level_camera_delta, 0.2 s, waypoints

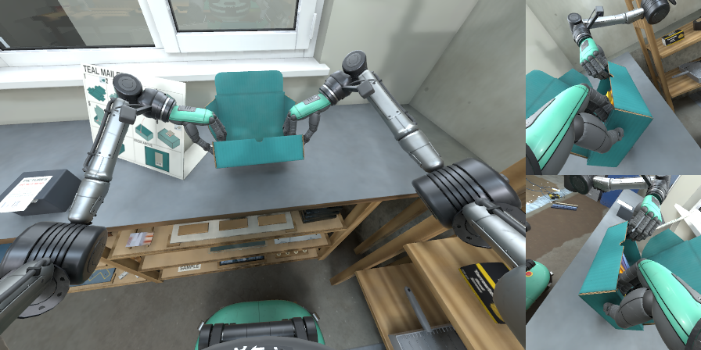R 104 331 401, -8 97 -22, -99 -10 -6, 4, tips 15 34 123, 21 53 125, 4 55 126, -13 57 120, -27 55 109. L -125 326 371, 35 93 -14, -92 31 -23, 5, tips 15 -34 124, 21 -55 123, 4 -54 126, -13 -55 120, -27 -55 109. Base. Head -4 40. Camera 1256, 1 77 64, 100 -1 0

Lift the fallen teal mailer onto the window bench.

R499507499514500504496t504524490i499490496m500494497r500498499l500500500 L504503500514499504495t503478492i499505497m501508496r501506497l500500500
